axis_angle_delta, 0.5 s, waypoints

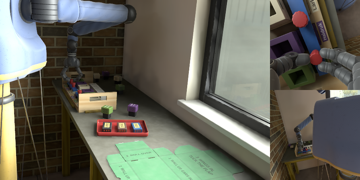R 586 -86 932, -1 1 -100, -31 95 1, 16, tips 0 -21 158, 15 18 160, -15 17 159. Base. Camera -1278 -1197 1518, 91 31 -28, 33 -94 6

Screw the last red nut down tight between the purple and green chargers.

position: -0.2 0.0 0.0; rotation: 0.00 0.01 -1.00 54.7; gripper: 0.1; thumb: 0.0 0.7 -0.3; index: 0.0 -0.5 -0.3; middle: 0.0 -0.5 -0.2
base: 0.0 0.0 0.0
